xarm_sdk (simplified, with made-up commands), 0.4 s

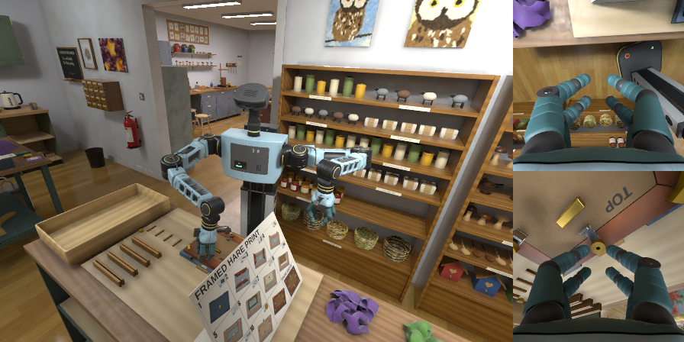R 514 -51 71, 12 -16 -98, 80 60 0, 21, tips 19 -19 131, 19 18 131, -19 19 131, -19 -19 131. L 320 372 212, 0 0 -100, -32 -95 0, 21, tips 18 19 131, 19 -19 131, -19 -19 131, -19 19 131. Base. Camera 1159 336 787, -87 -25 -42, -29 96 4
right.set_servo_cartesian([514.4, -50.9, 71.0, 180.0, 11.8, 127.0])
right.set_gripper_position(163)
right.move_thumb(18.9, -19.3, 130.9)
right.move_index(18.6, 18.4, 130.5)
right.move_middle(-18.6, 18.5, 130.7)
right.move_ring(-18.6, -19.3, 130.7)
left.set_servo_cartesian([320.4, 371.8, 211.6, 179.9, 0.0, -18.5])
left.set_gripper_position(163)
left.move_thumb(18.3, 18.8, 131.3)
left.move_index(18.6, -18.8, 130.9)
left.move_middle(-18.6, -18.6, 130.8)
left.move_ring(-18.6, 19.0, 130.8)
base.move(0.0, 0.0, 0.0)

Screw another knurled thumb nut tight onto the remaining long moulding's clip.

right.set_servo_cartesian([517.7, -46.6, 67.7, 180.2, 11.9, 144.5])
right.move_index(18.6, 18.5, 130.5)
right.move_ring(-18.6, -18.5, 130.6)
left.set_servo_cartesian([320.5, 371.8, 211.5, 180.0, 0.0, -18.5])
left.set_gripper_position(162)
left.move_thumb(18.2, 18.8, 131.4)
left.move_index(18.6, -19.0, 130.9)
left.move_middle(-18.6, -19.0, 130.9)
left.move_ring(-18.6, 19.1, 130.8)
base.move(-0.1, 0.0, 0.0)
